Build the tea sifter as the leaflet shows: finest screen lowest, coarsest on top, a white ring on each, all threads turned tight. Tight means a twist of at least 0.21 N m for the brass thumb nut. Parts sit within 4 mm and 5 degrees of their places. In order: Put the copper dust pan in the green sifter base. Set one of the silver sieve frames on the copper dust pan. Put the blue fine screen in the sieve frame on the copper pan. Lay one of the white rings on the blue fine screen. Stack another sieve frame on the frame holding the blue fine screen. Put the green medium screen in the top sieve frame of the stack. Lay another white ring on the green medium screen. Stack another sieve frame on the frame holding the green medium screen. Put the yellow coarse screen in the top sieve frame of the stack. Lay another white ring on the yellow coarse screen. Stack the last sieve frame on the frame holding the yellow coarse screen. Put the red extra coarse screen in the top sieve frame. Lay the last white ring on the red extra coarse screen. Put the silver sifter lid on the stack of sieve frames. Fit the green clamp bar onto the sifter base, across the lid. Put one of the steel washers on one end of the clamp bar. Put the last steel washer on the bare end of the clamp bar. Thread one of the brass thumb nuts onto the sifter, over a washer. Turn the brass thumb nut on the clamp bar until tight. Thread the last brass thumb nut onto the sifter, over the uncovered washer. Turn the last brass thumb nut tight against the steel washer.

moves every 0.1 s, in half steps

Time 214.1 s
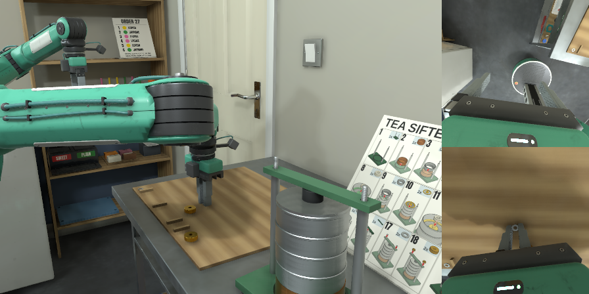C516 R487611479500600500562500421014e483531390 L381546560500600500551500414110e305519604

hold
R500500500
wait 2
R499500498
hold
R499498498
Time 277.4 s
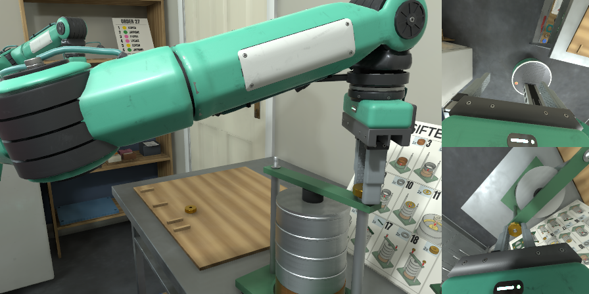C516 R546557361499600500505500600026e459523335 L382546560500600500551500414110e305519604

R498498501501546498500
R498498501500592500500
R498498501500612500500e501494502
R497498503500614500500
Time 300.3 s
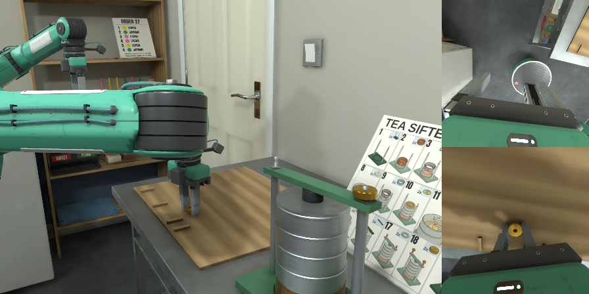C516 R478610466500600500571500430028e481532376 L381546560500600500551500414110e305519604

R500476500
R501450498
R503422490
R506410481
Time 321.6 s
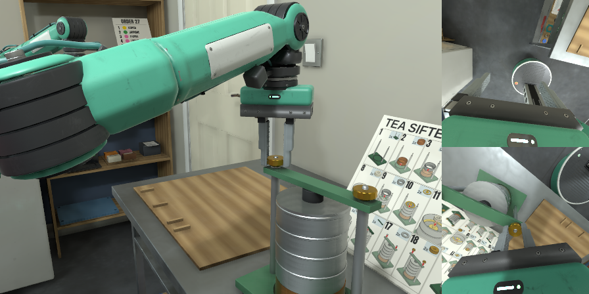C516 R521557396500600500405500532026e457521332 L382546560500600500551500414110e305519604

hold
hold
hold
hold
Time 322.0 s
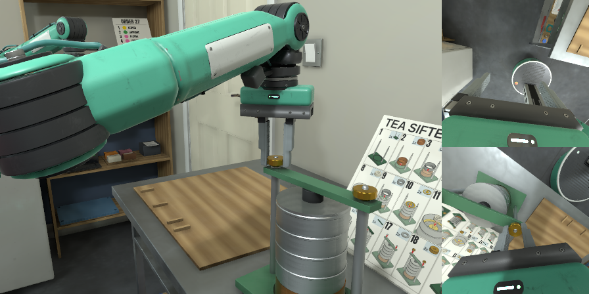C516 R521557396500600500406500535030e457521332 L382546560500600500551500414110e305519604

hold
hold
R498496499501492498500
R498498499501454498500
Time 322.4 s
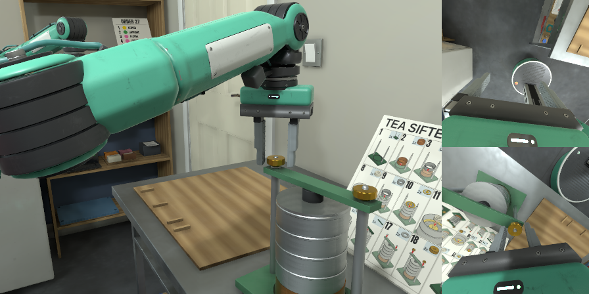C516 R522557397500600500405500532040e457521332 L382546560500600500551500414110e305519604

R496498499500412500500
R496498499498390499500
R498498499498386499500
R498498499500386500500
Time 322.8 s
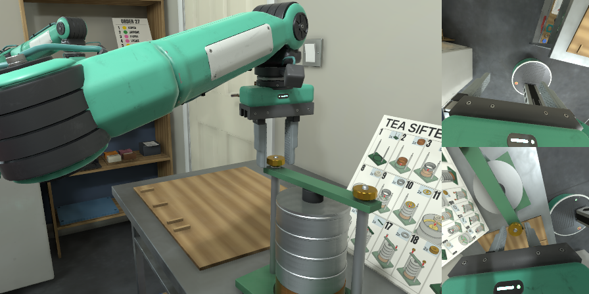C516 R521557396500600500408500461040e457522333 L382546560500600500551500414110e305519604

R498498499500386500500e501496502
R498498499501386498500
R498496501501386498500
R498498499499388498500
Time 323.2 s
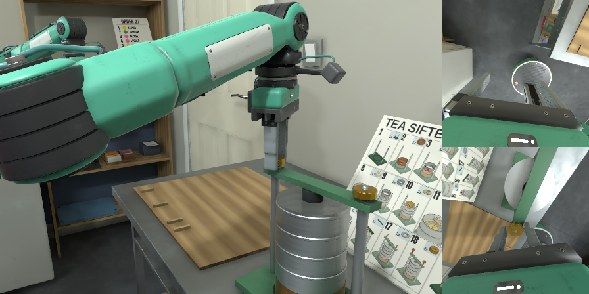C516 R521557396500600500467500406040e457523332 L382546560500600500551500414110e305519604

R498498499498386499500
R498498499500386500500e501494502
R498498499500386500500
R498498499501388498500
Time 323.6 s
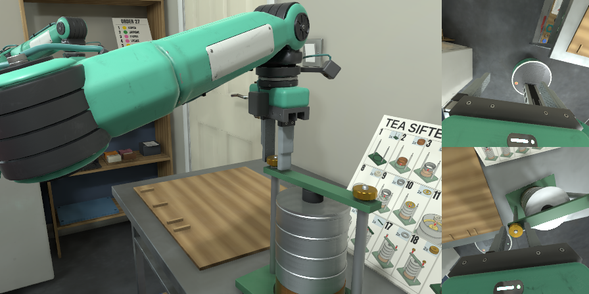C516 R522557396500600500548500412040e457522332 L382546560500600500551500414110e305519604

R496498499501386498500
R498498499501386498500
R498498499498386499500
R498498501498386499500e503492505
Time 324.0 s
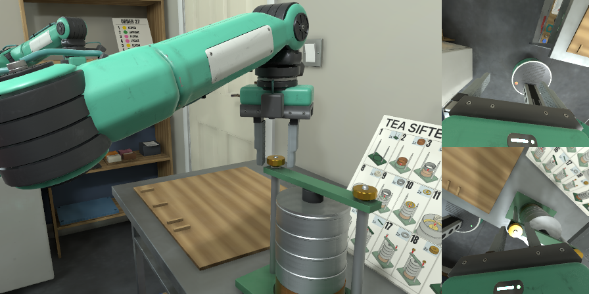C516 R521557396500600500597500477040e457524332 L382546560500600500551500414110e305519604

R498498501498386499500
R498496499501386498500
R498498499500388500500
R498498499500388500500
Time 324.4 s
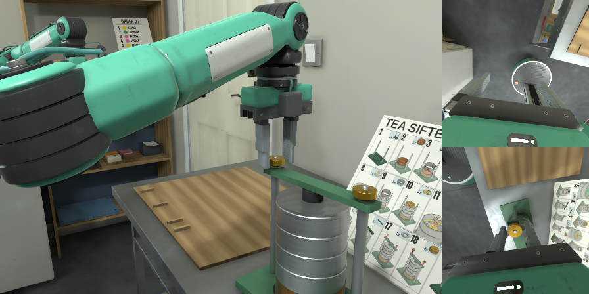C516 R521557396500600500582500557040e457523332 L382546560500600500551500414110e305519604

R498498499500388500500
R496498499499386498500e501494502
R496498499499386498500
R498496499500388500500
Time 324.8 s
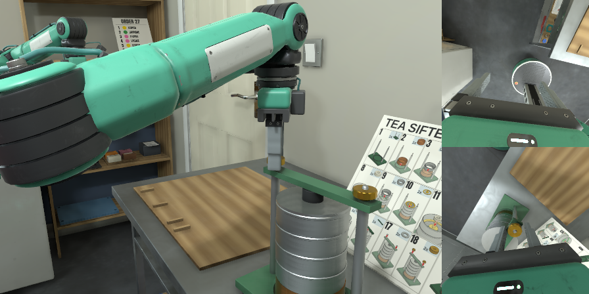C516 R521557396500600500513500599040e457523332 L382546560500600500551500414110e305519604

R498498499500394500500
R498498501500424500500
R498498499498462499500
R498498499
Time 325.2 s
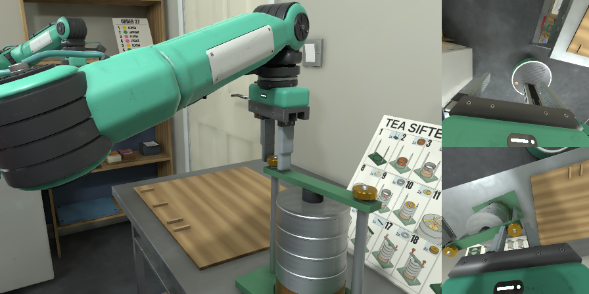C516 R522557396500600500458500591040e458524333 L382546560500600500551500414110e305519604

R498498499500498500500
hold
R498498499500500500460
hold
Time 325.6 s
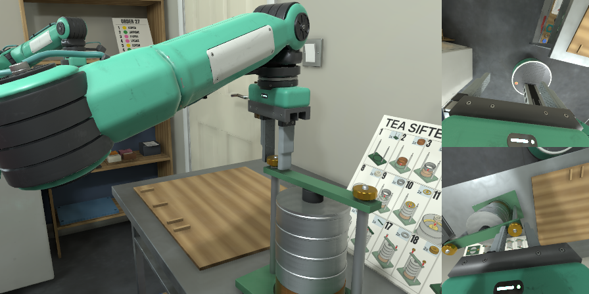C516 R522557396500600500457500590028e458524333 L382546560500600500551500414110e305519604

hold
hold
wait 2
R496498501500546500500
R496498501500592500500
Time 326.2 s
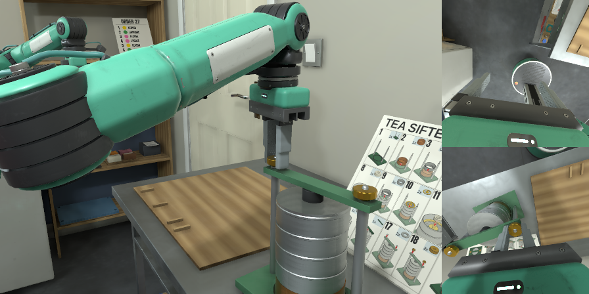C516 R522557396500600500469500595026e458524333 L382546560500600500551500414110e305519604

R496498501500612500500e498492499
R496498501502616501500
R495498503502616501500
R497498503502614501500
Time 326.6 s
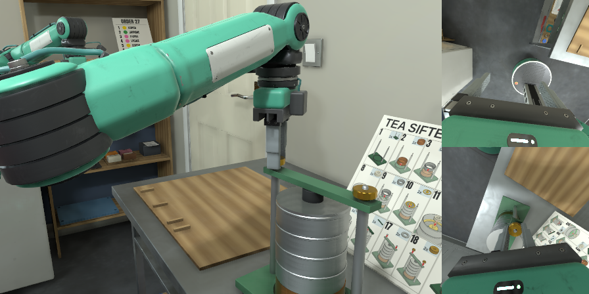C516 R522557396500600500549500587026e457523333 L382546560500600500551500414110e305519604

R497498503502616501500
R497498503502614501500
R497498503502614501500e498492499
R497498503502614501500
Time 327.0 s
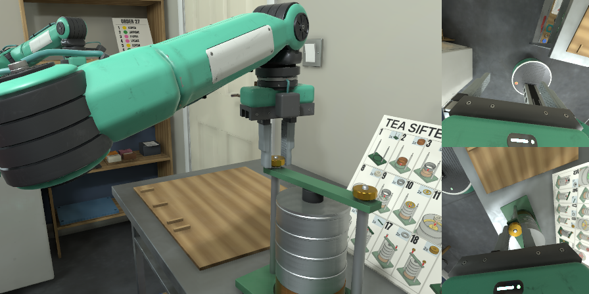C516 R521557396500600499597500523026e457523333 L382546560500600500551500414110e305519604

R497498503502616501500
R497498503502616499500
R499498504502614499500
R499498504502616499500
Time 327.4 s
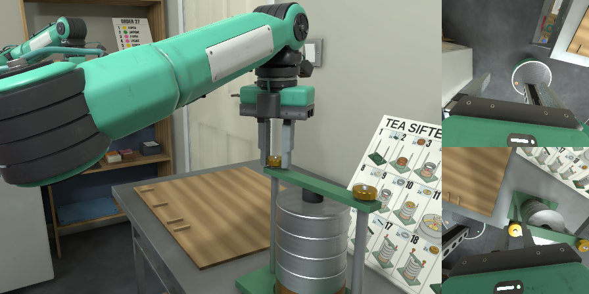C516 R521557396500600499582500442026e457523333 L382546560500600500551500414110e305519604

R499498504502614499500e501494502
R499498504502614499500
R499498504502614499500
R499498502502614499500
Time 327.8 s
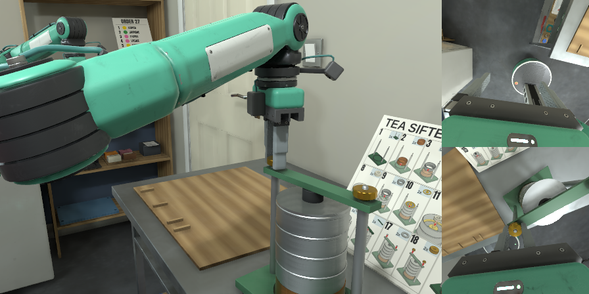C516 R521557396500600499512499401026e457523333 L382546560500600500551500414110e305519604

R499498502502614499500
R499498502502616499500e498492499
R499498502502616499500
R499498502502614499500
